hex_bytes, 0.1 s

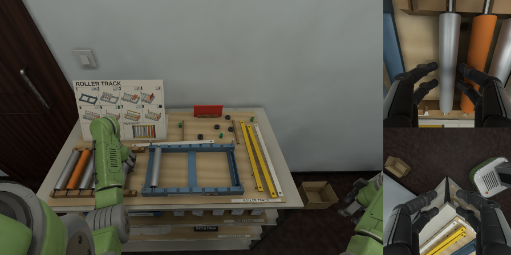R 511 624 217, 0 100 0, -72 0 -70, 34, tips 18 -25 147, 18 24 146, -18 24 146, -18 -24 146. L -297 725 435, -1 100 0, -100 -1 -3, 34, tips 18 25 146, 18 -25 147, -18 -25 146, -18 24 147. Base. Head 14 47. Camera 1647, 0 73 68, 100 0 0

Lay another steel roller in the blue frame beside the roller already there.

800800800800800800BBE800800800800800800800800800800800800800800800800800800BC08007F38008008108008008008008007F3803800800800800800
